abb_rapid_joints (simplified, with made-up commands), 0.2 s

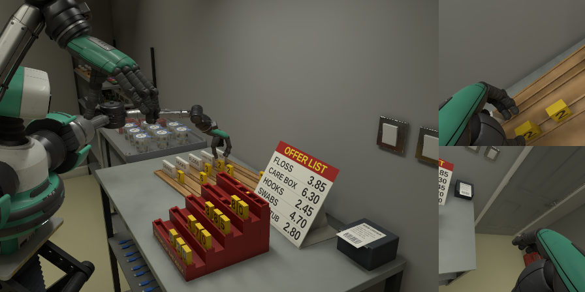R joints 137 45 -66 82 -93 115 -143, 455 -235 499, 0 0 -100, 100 0 0, 96, tips 15 -12 123, 21 106 124, 4 106 125, -13 107 122, -28 104 102. L joints 119 83 -113 76 70 -58 40, 529 634 88, 0 0 -100, -76 -65 0, 32, tips 14 -24 124, 24 -70 125, 6 -71 125, -10 -40 66, -22 -39 59. Torso joints 216. Base. Camera 698 -833 660, -11 93 -34, 99 11 -1
T_ROB_R: MoveAbsJ [137.1,44.5,-66.0,82.1,-93.0,114.6,-143.1], v10, fine, tool0;
T_ROB_R: g_MoveTo 96.0;
T_ROB_R: Set_thumb [14.9,-12.0,123.1];
T_ROB_R: Set_index [21.1,105.6,124.2];
T_ROB_R: Set_middle [3.9,106.3,125.3];
T_ROB_R: Set_ring [-12.5,106.7,121.6];
T_ROB_R: Set_little [-28.1,104.4,102.2];
T_ROB_L: MoveAbsJ [119.2,83.0,-112.7,76.5,69.8,-57.9,40.4], v10, fine, tool0;
T_ROB_L: g_MoveTo 31.9;
T_ROB_L: Set_thumb [14.4,-23.5,124.2];
T_ROB_L: Set_index [23.7,-70.2,125.3];
T_ROB_L: Set_middle [5.8,-70.6,125.4];
T_ROB_L: Set_ring [-10.1,-40.2,65.8];
T_ROB_L: Set_little [-21.5,-38.6,59.5];
Set_torso [216.5];
Set_base [0.0,0.0,0.0];

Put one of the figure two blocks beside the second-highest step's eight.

T_ROB_L: MoveAbsJ [118.9,83.0,-112.9,76.5,69.7,-57.5,40.7], v20, fine, tool0;
T_ROB_L: g_MoveTo 29.6;
T_ROB_L: Set_thumb [15.0,-26.0,124.2];
T_ROB_L: Set_index [23.7,-67.7,125.2];
T_ROB_L: Set_middle [6.3,-68.2,125.5];
T_ROB_L: Set_ring [-10.1,-40.2,66.0];
T_ROB_L: Set_little [-21.4,-39.2,59.3];
